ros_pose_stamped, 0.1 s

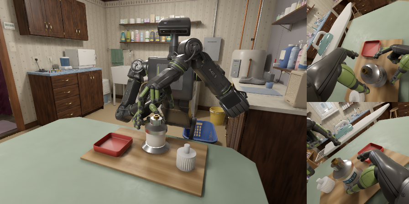R 462 38 82, 68 61 -42, 67 -74 0, 94, tips 15 -7 125, 23 101 125, 6 102 125, -10 40 66, -21 39 59. L 510 76 172, 0 1 -100, -66 75 0, 96, tips 15 11 123, 24 -104 125, 6 -104 125, -10 -41 66, -21 -39 60. Base. Camera 1017 256 355, -89 -34 -29, -36 93 2
right_pose: {position: {x: 0.4617, y: 0.0377, z: 0.0820}, orientation: {x: -0.785, y: -0.303, z: -0.505, w: 0.194}}
right_gripper: {position: 0.0937}
right_thumb: {thumb_x: 0.0151, thumb_y: -0.0073, thumb_z: 0.1245}
right_index: {index_x: 0.0235, index_y: 0.1011, index_z: 0.1254}
right_middle: {middle_x: 0.0058, middle_y: 0.1016, middle_z: 0.1253}
right_ring: {ring_x: -0.0099, ring_y: 0.0401, ring_z: 0.0659}
right_little: {little_x: -0.0208, little_y: 0.0389, little_z: 0.0594}
left_pose: {position: {x: 0.5098, y: 0.0761, z: 0.1719}, orientation: {x: -0.356, y: 0.935, z: 0.003, w: 0.001}}
left_gripper: {position: 0.0960}
left_thumb: {thumb_x: 0.0152, thumb_y: 0.0107, thumb_z: 0.1232}
left_index: {index_x: 0.0239, index_y: -0.1036, index_z: 0.1250}
left_middle: {middle_x: 0.0059, middle_y: -0.1043, middle_z: 0.1253}
left_ring: {ring_x: -0.0096, ring_y: -0.0405, ring_z: 0.0665}
left_little: {little_x: -0.0215, little_y: -0.0387, little_z: 0.0600}
base: {forward: 0.0000, left: 0.0000, turn_left: 0.000}

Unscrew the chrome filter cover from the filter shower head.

right_pose: {position: {x: 0.4649, y: 0.0400, z: 0.0800}, orientation: {x: -0.785, y: -0.303, z: -0.505, w: 0.193}}
right_gripper: {position: 0.0935}
right_thumb: {thumb_x: 0.0152, thumb_y: -0.0078, thumb_z: 0.1244}
right_index: {index_x: 0.0242, index_y: 0.1015, index_z: 0.1258}
right_ring: {ring_x: -0.0098, ring_y: 0.0404, ring_z: 0.0662}
right_little: {little_x: -0.0204, little_y: 0.0389, little_z: 0.0594}
left_pose: {position: {x: 0.5098, y: 0.0761, z: 0.1719}, orientation: {x: -0.355, y: 0.935, z: 0.003, w: 0.001}}
left_thumb: {thumb_x: 0.0151, thumb_y: 0.0108, thumb_z: 0.1232}
left_index: {index_x: 0.0233, index_y: -0.1046, index_z: 0.1243}
left_middle: {middle_x: 0.0059, middle_y: -0.1041, middle_z: 0.1253}
left_ring: {ring_x: -0.0101, ring_y: -0.0405, ring_z: 0.0657}
left_little: {little_x: -0.0213, little_y: -0.0387, little_z: 0.0601}
